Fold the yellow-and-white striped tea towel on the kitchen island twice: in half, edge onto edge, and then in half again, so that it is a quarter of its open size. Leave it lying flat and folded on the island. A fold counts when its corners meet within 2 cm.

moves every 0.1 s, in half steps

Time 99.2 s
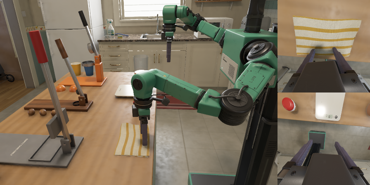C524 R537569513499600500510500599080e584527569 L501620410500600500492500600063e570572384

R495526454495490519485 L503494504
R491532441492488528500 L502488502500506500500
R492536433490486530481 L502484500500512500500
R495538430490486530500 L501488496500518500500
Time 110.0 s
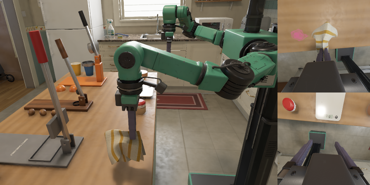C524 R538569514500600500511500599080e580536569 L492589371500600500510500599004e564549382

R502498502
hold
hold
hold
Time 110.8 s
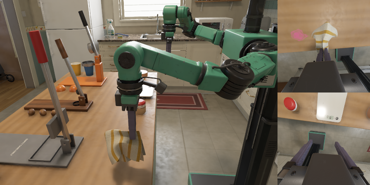C524 R537569513498600500504500600080e580536569 L492589371500600500510500599004e564549382

R491502481498470510500e504482499
R491502481498472510500e504484499
R491502483498472512500e502494500
R491502483498472512500
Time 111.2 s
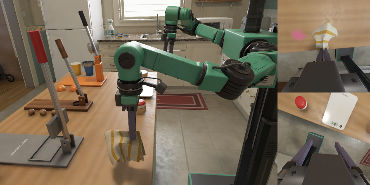C524 R534570508490599497482501598080e581533569 L492589371500600500510500599004e564549382

R491502483498472510500
R491502483498470510500
R491502481496470511500
R493502483498474510500
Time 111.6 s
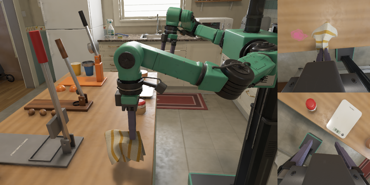C524 R532571504483598492460501592080e581534569 L492589371500600500510500599004e564549382

R496500490499484508500
R502500498
hold
hold
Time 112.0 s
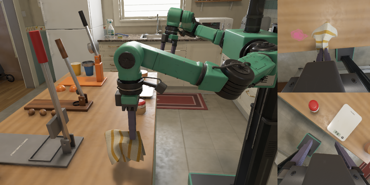C524 R531571503481598491456500590080e581535569 L492589371500600500510500599004e564549382

L498516512515482504500
L494534523530464508500
L494540525533456507500
L494538529533456507500
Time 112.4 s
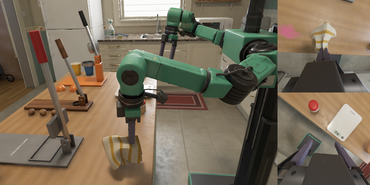C524 R531571503481598491456500590080e581535569 L490596376494598519484480597004e566552380

L500534540530468508500
L506528552521484507500
L509522559515494504500
L512518565512498502500
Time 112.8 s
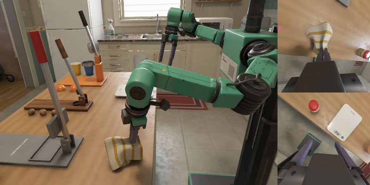C524 R531571503481598491456500590080e581535569 L491603387487594532474465590004e572557375

L512518565510500502500
L512520563509502503500
L511520559494510499500e497506505
L509522557477516495500e477508520
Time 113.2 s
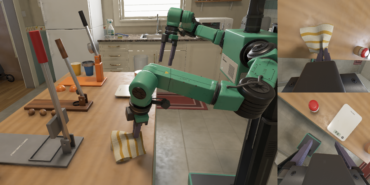C524 R531571503481598491456500590080e581535569 L493608400489594532478467592004e575559373

L505522558470516492500e463510532
L505522558470516492500
L505520556469518495500
L506518552465518495500
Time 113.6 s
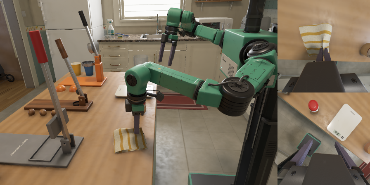C524 R531571503481598491456500590080e581535569 L494613412497599510490490599004e567562381

L505514544455516497500
L504508536447516498500
L503506532445516498500
L505506532445516498500
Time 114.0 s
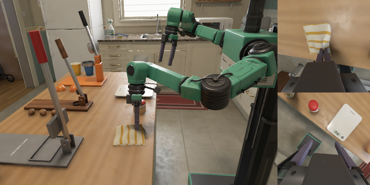C524 R531571503481598491456500590080e581535569 L494616420497596471502529596004e558564394

L504506528447514500500
L502502524454512501500
L502500514472508500500
hold
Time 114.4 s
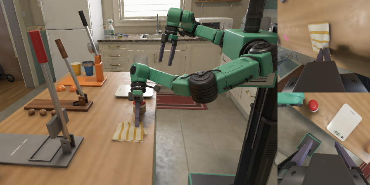C524 R531571504481598491456500590080e581535569 L494616425494584446509555583004e553565407

hold
L504500497
hold
hold
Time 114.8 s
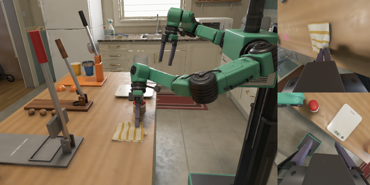C524 R531571503481598491456500590080e581535569 L494616425494584446509554584004e553565407

L503484506e492482503
L504472512e488466504
L505476521500494500500e487468518
L507486529500488500500e487478532
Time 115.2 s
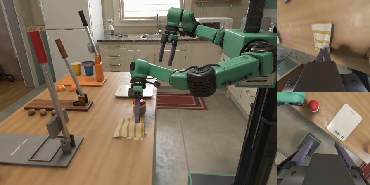C524 R531571503481598491456500590080e581535569 L495612428496584446506554584004e551560408

L505500534500486500500e488486540
L505512534502486500500e490488540
L504518528504488499500e493490533
L505518521504492501500e495494523
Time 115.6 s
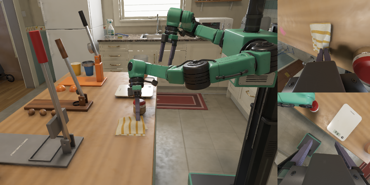C524 R531571504481598491456500590080e581535569 L495615435502585447498553585004e549557416

L506512511502496502500e496498515
Le499500506
hold
hold
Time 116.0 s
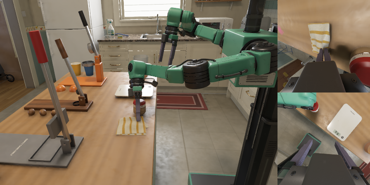C524 R531571503481598491456500590080e581535569 L496616436502585447497553585004e549556417

hold
hold
hold
L502500498
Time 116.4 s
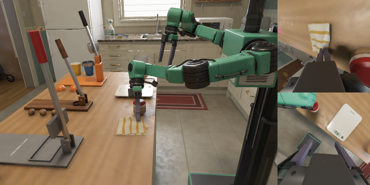C524 R531571504481598491456500590080e581535569 L496616436502585447497553585004e549556417

hold
hold
hold
R501518482498500502488
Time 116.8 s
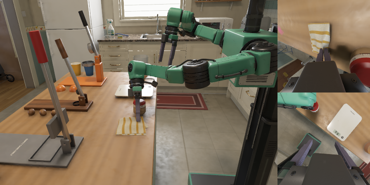C524 R531571503481598491456500590080e581535569 L495616436502585447497553585004e549557417

R500540464497498505468
R500558449495498507500
R499570439496498511461
R500576433494496511500
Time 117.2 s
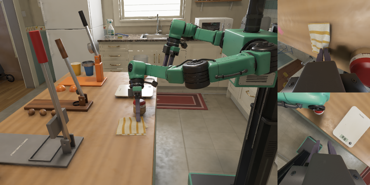C524 R531585491476596488455500589027e577540566 L495616436502585447497553585004e549557417

R501576431494496511481
R499576431494496513500e471532470
R497572428492496515494
R492562422489500522500
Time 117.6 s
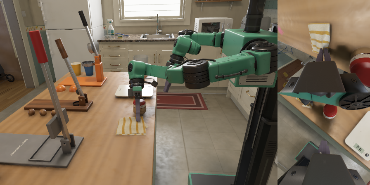C524 R530602476467593482452500588000e571547559 L495616436502585447497553585004e549557417

R489552417483504533500
R486542411478506542500
R484534407477506546500
R481528406477506546500e486564433
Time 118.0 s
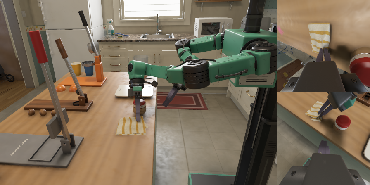C524 R526611456440575472456499590000e566560548 L495616436502585447497553585004e549557417

R477524406477508546500e491562427
R465518418479508546500e499556427
R453512430480508544500e504546433
R447506446483508537500e505534439
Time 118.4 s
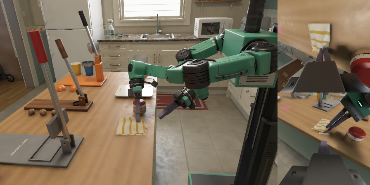C524 R517615439418548467463499593000e565572532 L495616436502585447497553585004e549557417

R447502458487508532500e506526446
R455500471491504522500e504514461
R463500483496502511500e502504475
R468500491e500500484
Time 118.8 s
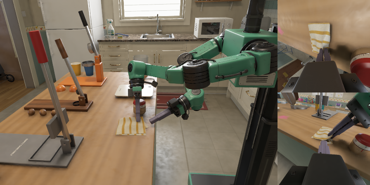C524 R508616433412535468466500594000e566576523 L495616436502585447497553585004e549557417

R474502492e498498488
R485500496
R496498499
hold
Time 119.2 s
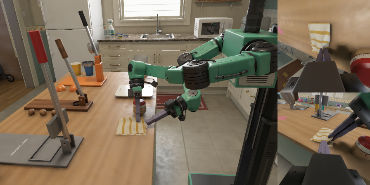C524 R505616432412535468466500594000e565576521 L495616436502585447497553585004e549557417

hold
hold
R498500500
R496504499
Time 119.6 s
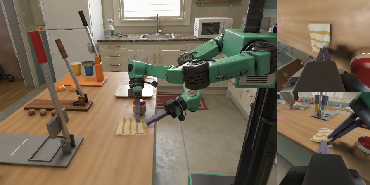C524 R504616432412535468466500594000e565576521 L495616436502585447497553585004e549557417

R498504498
R498504500
hold
R502500500
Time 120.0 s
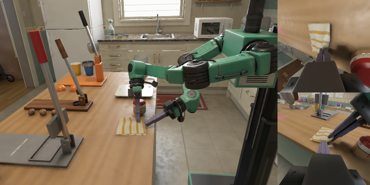C524 R503618431412535468466500594000e566576520 L495616436502585447497553585004e549557417

R502500500
R502502502
hold
R502500502
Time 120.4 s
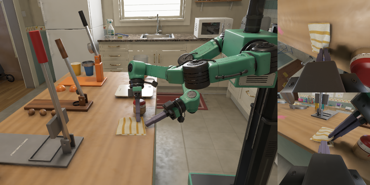C524 R503618431412535468466500594000e566576520 L495616436502585447497553585004e549557417

hold
R502502502
hold
R502504502
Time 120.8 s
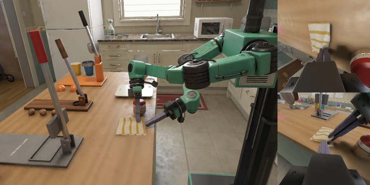C524 R503618431412534468466500594000e566576520 L496616436502585447497553585004e549557417

R502498502
hold
hold
hold
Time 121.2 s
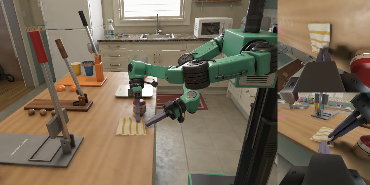C524 R503618431412534468466500594000e566576520 L495616436502585447497553585004e549557417

hold
hold
R500502500
R500504500
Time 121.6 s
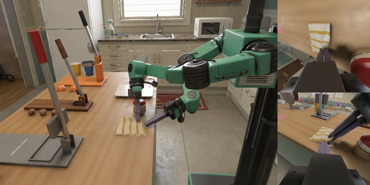C524 R503618431412534468466500594000e566576520 L496616436502585447497553585004e549557417

R502504500 L502494500
R503504495 L502490500e498490502
R503504491 L502486500e496482503
R504502485 L502486500e496482503
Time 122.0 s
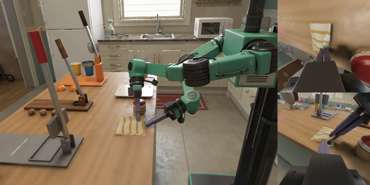C524 R503618430411534468466500594000e566577519 L496614436502585447497553585004e549555416

R505502481 L502488500e498488502
R505502481 L502490500e498490502
R505504479
R505502479
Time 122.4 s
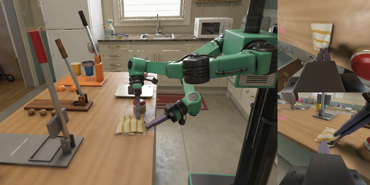C524 R504618426411534468466499594000e567577515 L496613436502585447497553585004e548552416

R505502481
R503502483
R504502487
R505504491
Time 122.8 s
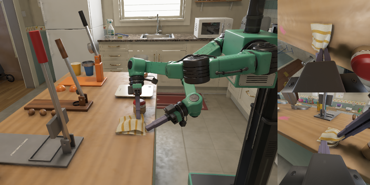C524 R504618424411534469466499594000e567578512 L496613435502585447497553585004e548552416

hold
hold
hold
R505502493 L502502500
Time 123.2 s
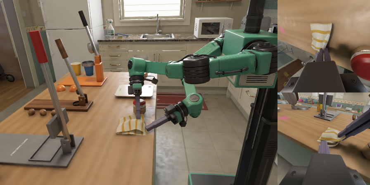C524 R504618423411534469466499594000e568578511 L496613436502585447497553585004e548552416

R505502491 L502506500
R502504490 L502508500
R502504490 L502508502
L500508502
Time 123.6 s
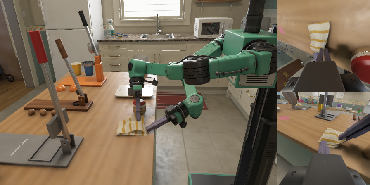C524 R504618422411534469466499594000e568578510 L496615435502585447497553585004e549553416

R503502493 L500508502
R503502491 L500508502
L502506502
L502504502
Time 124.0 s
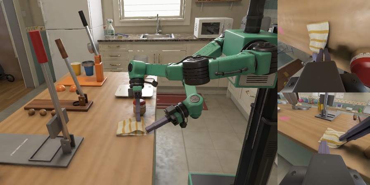C524 R504618421411534469466499594000e568578509 L496616436502585447497553584004e549554417

hold
hold
L502498500500500500500
hold
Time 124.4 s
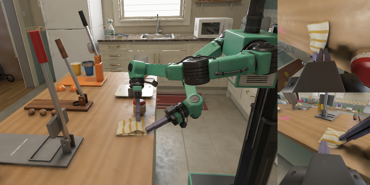C524 R504618421411534469466499594000e568578509 L496616435502584446497554584004e549554417

hold
hold
L502502502502500500514
hold
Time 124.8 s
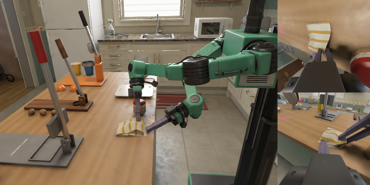C524 R504618421411534468466499594000e568578509 L496616436502584446498554584018e549554417

hold
hold
hold
hold
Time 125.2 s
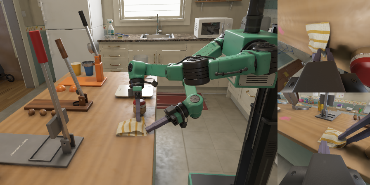C524 R504618421411534468466499594000e568578509 L496616436502585447497553585018e549554417

hold
hold
hold
hold
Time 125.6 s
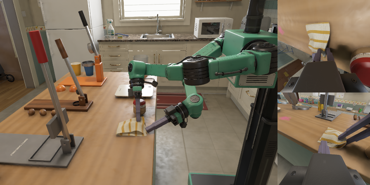C524 R504618421411534468466500594000e568578509 L496616436502585447497553585018e549554417

hold
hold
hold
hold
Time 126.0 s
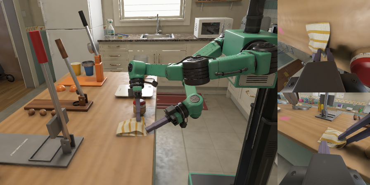C524 R504618421411534468466500594000e568578509 L496616436502585447497553585018e549554417

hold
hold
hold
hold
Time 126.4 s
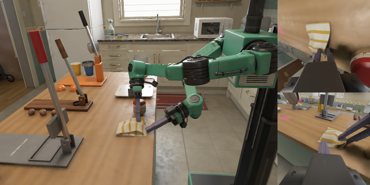C524 R504618421411534468466500594000e568578509 L496616436502585447497553585018e549554417

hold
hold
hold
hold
